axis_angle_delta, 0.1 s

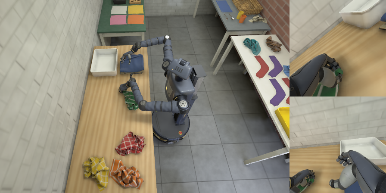R 475 -431 212, 28 65 -71, 92 -39 0, 62, tips 15 8 125, 21 86 125, 4 86 125, -13 86 121, -28 88 110. L 538 -225 14, 0 -6 -100, -98 19 -1, 15, tips 16 -36 122, 21 -63 124, 4 -69 124, -13 -66 122, -28 -67 109. Base. Camera 481 768 1423, -9 -52 -85, -98 18 -1

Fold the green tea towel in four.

right position: 0.0 0.0 0.0; gripper: 6.2; thumb: 0.0 0.0 0.0; index: 0.0 -0.1 0.0; middle: 0.0 0.0 0.0; ring: 0.0 0.0 0.0; little: 0.0 -0.1 0.0
left position: -0.1 0.0 -0.2; rotation: -0.11 0.99 0.06 0.3; gripper: 0.0; thumb: 0.1 -1.3 -0.4; index: 0.0 0.6 -0.2; middle: 0.1 0.4 0.0; ring: 0.0 0.2 0.0; little: 0.0 0.2 0.0
base: 0.0 0.0 0.0
